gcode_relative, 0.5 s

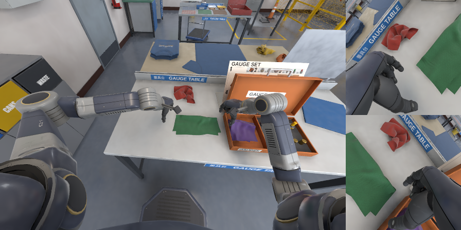R 508 -231 108, 0 0 -100, 93 37 0, 53, tips 15 -1 124, 15 91 127, 6 43 75, -10 40 66, -22 39 60. L 501 69 103, 0 0 -100, -95 32 0, 48, tips 15 -3 125, 15 -88 126, 6 -44 75, -10 -40 66, -22 -39 60. Base. Head 5 52. Camera 109 6 607, 61 5 -79, 9 -100 0

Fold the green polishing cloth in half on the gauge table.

T1 G91 G1 X-3.3 Y1.3 Z-15.3 A0.2 B-0.4 C-7.3 S23.7
T1 M100 (thumb) -0.1 16.1 -0.2
T1 M100 (index) 0.0 -15.7 -0.2
T2 G91 G1 X-13.2 Y-19.0 Z-4.2 A0.1 B0.1 C-15.0 S22.9
T2 M100 (thumb) 0.1 -16.7 0.7
T2 M100 (index) 0.0 13.7 -0.1
